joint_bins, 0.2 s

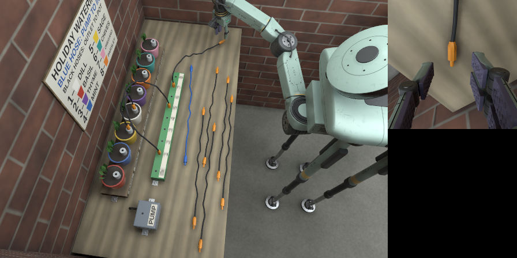R joints 80 108 -81 57 -88 110 -73, 603 -506 77, -10 -12 -99, 77 -64 0, 46. Torso joints 489. Base. Camera 601 621 1131, 6 -45 -89, -99 -13 0

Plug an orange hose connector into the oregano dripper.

131 124 127 138 127 124 134 59 128 128 128 128
